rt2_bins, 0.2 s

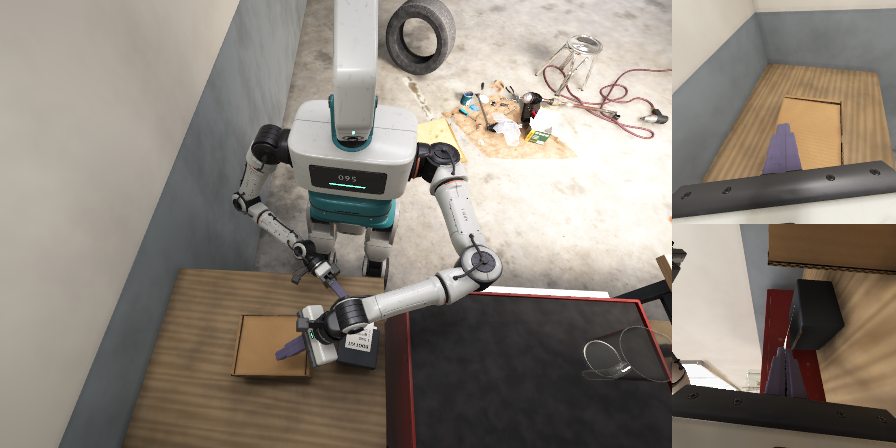R 412 67 100, 64 76 -9, -13 0 -99, 0. L 581 -103 214, 34 -64 -69, -88 -47 0, 0. Base. Camera 636 69 1058, -47 -10 -88, -17 99 -3

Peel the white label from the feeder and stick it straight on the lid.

0 122 124 145 133 120 130 255 128 128 128 128 128 128 255 128 128 128
